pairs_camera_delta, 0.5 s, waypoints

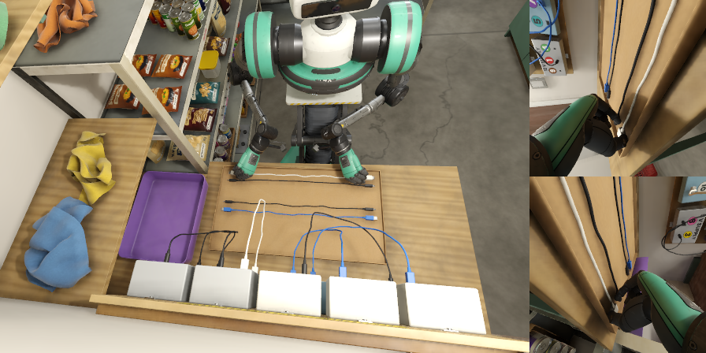R -106 -16 1150, -60 26 76, -10 91 -40, 11, tips 15 28 125, 15 65 126, 7 44 75, -10 40 66, -21 39 60. L 373 2 1068, 79 33 51, 11 -91 41, 11, tips 15 -28 124, 15 -65 126, 6 -43 74, -10 -40 66, -22 -39 60. Base. Camera 1034, -14 -41 -90

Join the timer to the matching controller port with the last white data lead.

R: position x=-10 y=+1 z=+1 grip=+1 thumb thumb_x=+0 thumb_y=+0 thumb_z=+0 index index_x=+0 index_y=+0 index_z=+0 middle middle_x=+0 middle_y=+0 middle_z=-1 ring ring_x=-1 ring_y=+0 ring_z=+0 little little_x=+0 little_y=+0 little_z=+0 | L: position x=+12 y=+2 z=-3 grip=+1 thumb thumb_x=+0 thumb_y=-1 thumb_z=+0 index index_x=+0 index_y=+0 index_z=+0 middle middle_x=+0 middle_y=+0 middle_z=+0 ring ring_x=+0 ring_y=+0 ring_z=+0 little little_x=+0 little_y=+0 little_z=+0 | base forward=+0 left=+0 turn_left=+0.0
